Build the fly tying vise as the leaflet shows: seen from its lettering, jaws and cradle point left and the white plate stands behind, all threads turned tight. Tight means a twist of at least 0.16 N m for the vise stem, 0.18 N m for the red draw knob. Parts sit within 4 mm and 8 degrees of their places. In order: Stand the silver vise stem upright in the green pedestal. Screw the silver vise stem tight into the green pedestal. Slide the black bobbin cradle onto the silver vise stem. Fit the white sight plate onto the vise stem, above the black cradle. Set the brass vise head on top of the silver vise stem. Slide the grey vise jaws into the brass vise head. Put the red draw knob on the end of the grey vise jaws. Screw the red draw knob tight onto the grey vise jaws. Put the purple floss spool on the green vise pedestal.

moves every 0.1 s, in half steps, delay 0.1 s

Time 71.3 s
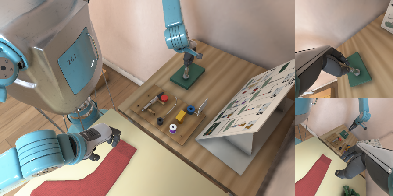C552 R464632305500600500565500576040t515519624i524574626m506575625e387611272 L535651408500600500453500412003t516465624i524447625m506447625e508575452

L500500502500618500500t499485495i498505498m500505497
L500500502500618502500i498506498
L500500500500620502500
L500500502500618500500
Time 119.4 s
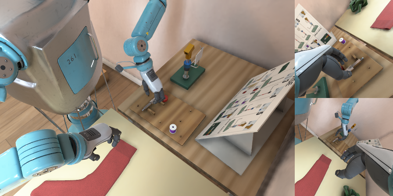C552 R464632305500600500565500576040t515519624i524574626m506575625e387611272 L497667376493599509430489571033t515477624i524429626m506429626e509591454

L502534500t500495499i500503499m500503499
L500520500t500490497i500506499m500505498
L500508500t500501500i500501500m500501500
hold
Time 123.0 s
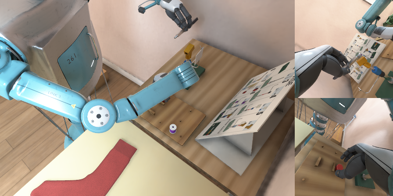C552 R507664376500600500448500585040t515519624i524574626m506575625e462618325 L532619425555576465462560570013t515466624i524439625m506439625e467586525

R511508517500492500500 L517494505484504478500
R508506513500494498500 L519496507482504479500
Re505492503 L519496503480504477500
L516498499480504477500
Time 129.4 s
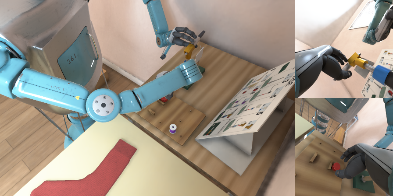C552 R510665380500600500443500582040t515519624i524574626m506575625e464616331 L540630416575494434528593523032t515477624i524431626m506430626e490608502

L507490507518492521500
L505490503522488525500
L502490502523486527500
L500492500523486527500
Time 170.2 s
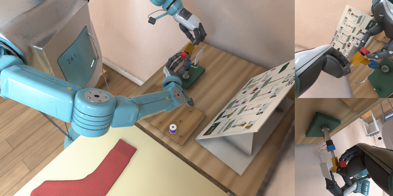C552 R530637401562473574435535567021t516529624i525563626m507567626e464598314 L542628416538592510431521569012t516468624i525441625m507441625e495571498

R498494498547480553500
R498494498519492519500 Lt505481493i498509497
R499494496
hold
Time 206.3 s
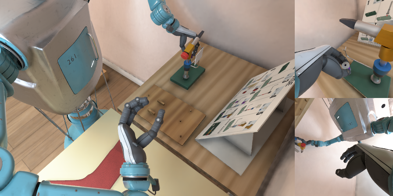C552 R499604319562470572423493563035t515522624i524572626m506572625e425587273 L542658431515589458406500467015t515471624i524442625m507440625e488594509

hold
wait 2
Lt503486496
hold
L500504498502500502500
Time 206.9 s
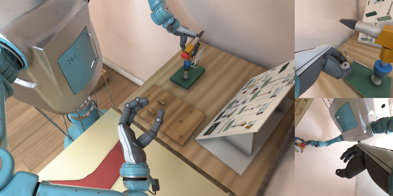C552 R499604319562470572423493563035t515522624i524572626m506572625e425587273 L542658431515589458406501467015t515471624i524442625m507440625e488594509

L500506498
L501506496502500502500
L499506496
L500508498502500500500
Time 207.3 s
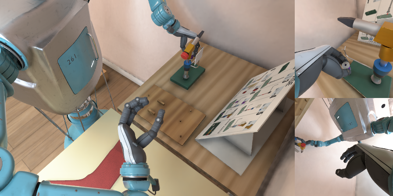C552 R499604319562470572423493563035t515522624i524572626m506572625e425587273 L542659430515590459406500467015t516471624i524442626m507440625e489594508

L500510500
L500510500
L500510500t500486496
L500510500
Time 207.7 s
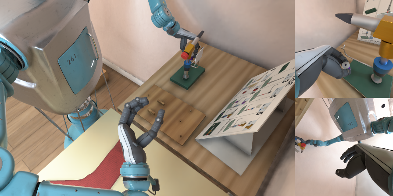C552 R499604319562470572423493563035t515522624i524572626m506572625e425587273 L543661430515590460406501467015t516471624i524442626m507440625e489595507

L500510498
hold
L498502500
hold
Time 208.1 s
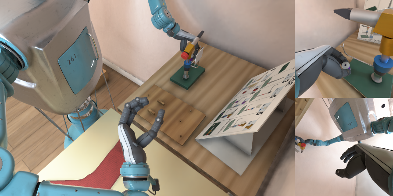C552 R499604319562470572423493563035t515522624i524572626m506572625e425587273 L542663430515590460406501467015t515471624i524442626m507440625e490596506

hold
hold
L500516500e505500493
L500532500
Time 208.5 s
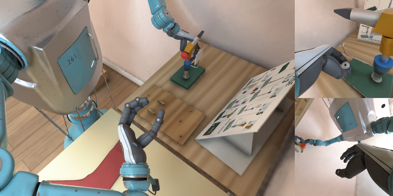C552 R499604319562470572423493563035t515522624i524572626m506572625e425587273 L542663430515590460406501467015t515471624i524442626m507440625e490596507

L498536498
L498532498
L498520500
R500500500
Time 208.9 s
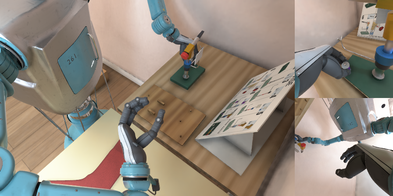C552 R499604319562470572423493563035t515522624i524572626m506572625e425587273 L542669430515590460406501467015t515471624i524442626m507440625e491598505

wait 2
Lt501493499i499504499m500504499
Lt499500500i500501500m500501500
Lt500501500i500499500m500499500
Lt500502500i500499500m500499500
Lt500502499i500498499m500498499
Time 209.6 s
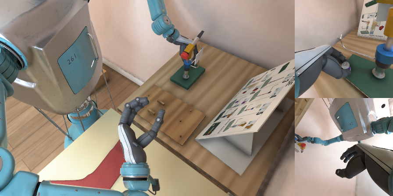C552 R499604319562470572423493563035t515522624i524572626m506572625e425587273 L542670430515590460406501467018t514472624i524441626m507438626e491598505

Lt500503499i500497499m500498499
Lt500507500i500488499m500490499
Lt501505501i499488500
Lt501503501i499492500m500494500
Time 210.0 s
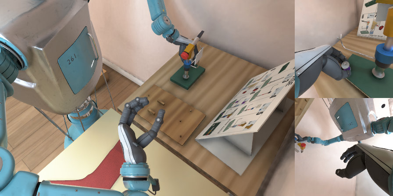C552 R499604319562470572423493563035t515522624i524572626m506572625e425587273 L542670430515590460406501467025t514475624i524436625m507435625e491598505

hold
L502488500t500499500i500501500
L500466500
L497444509
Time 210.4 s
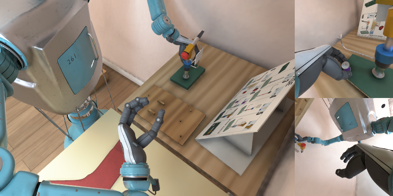C552 R499604319562470572423493563035t515522624i524572626m506572625e425587273 L542670430515590460406501467035t515478624i523428625m507428625e491598505

L491430522
L483426535
L477428546
L476434552
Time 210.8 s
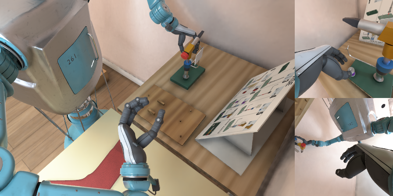C552 R499604319562470572423493563035t515522624i524572626m506572625e425587273 L540656434515590460406501467034t515478624i524429625m507428625e486592511

L476442550
L478452542
L485462533
L491476522
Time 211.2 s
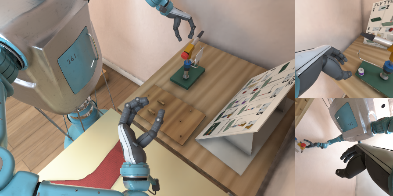C552 R499604319562470572423493563035t515522624i524572626m506572625e425587273 L536645443515590460406501467034t515478624i524429625m507428625e474588521

L495488509
hold
hold
hold
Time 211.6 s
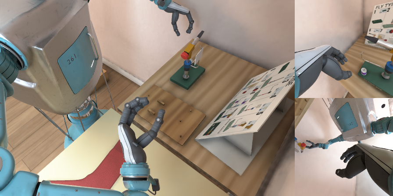C552 R499604319562470572423493563035t515522624i524572626m506572625e425587273 L534640447515590460406501467034t515478624i524429625m507428625e470587523

hold
hold
hold
hold
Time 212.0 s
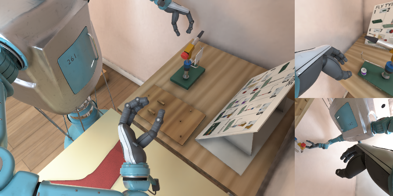C552 R499604319562470572423493563035t515522624i524572626m506572625e425587273 L534640447515590460406501467034t515478624i524429625m507428625e470587523

hold
hold
hold
hold
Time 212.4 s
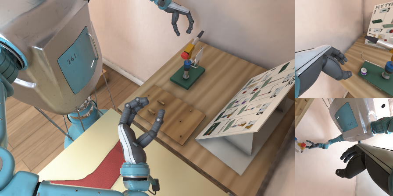C552 R499604319562470572423493563035t515522624i524572626m506572625e425587273 L534640447515590460406501467034t515478624i524429625m507428625e470588523

done
